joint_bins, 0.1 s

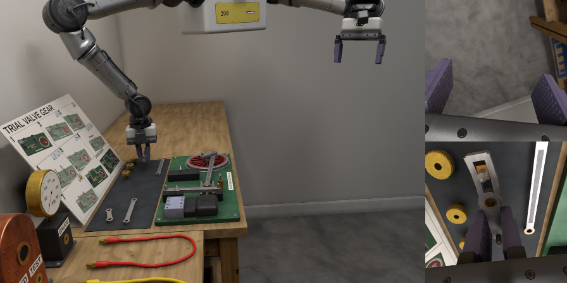R joints 17 83 -99 119 14 -37 109, 93 -437 54, 0 0 -100, 49 87 0, 15. L joints 71 15 -72 82 -107 91 -7, 572 6 344, 2 -15 -99, -94 -35 3, 94. Torso joints 745. Base. Camera 1132 -890 450, -78 55 -31, 59 80 -6

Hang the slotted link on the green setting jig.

132 129 129 131 135 124 109 0 128 128 128 128 128 128 128 255 128 128 128 128
